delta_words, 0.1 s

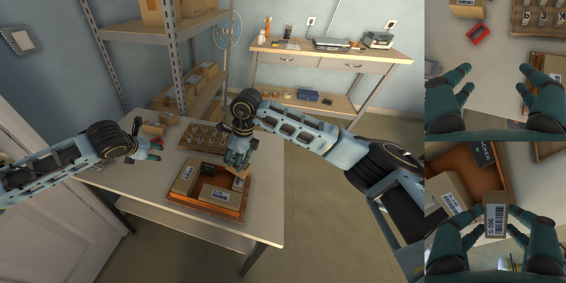R 88 436 363, 1 100 -1, 61 0 80, 33, tips 19 -23 130, 19 26 131, -19 25 131, -19 -24 131. L -230 427 400, 1 81 59, 99 9 -13, 74, tips 19 45 131, 19 -45 131, -19 -44 131, -19 45 131. Base. Camera 1385, 0 69 73, 100 0 0

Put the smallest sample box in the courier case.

R left 32 down 2 away 17 ccw 16 close 15t500516495i500475491m500475490r500523491 L right 0 open 1t500500500i500500500m500499500r500500500
